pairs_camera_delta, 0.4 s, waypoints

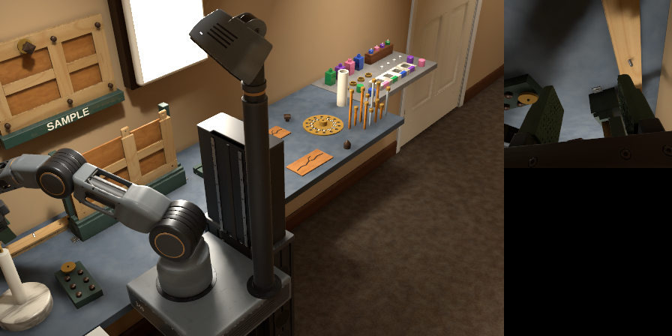R -722 184 1594, 24 68 70, -57 -48 67, 60. Base. Camera 1964, -5 -83 -56

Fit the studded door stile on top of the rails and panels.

position x=+54 y=-37 z=+148 rotation rx=-0.4 ry=-5.2 rz=-9.3
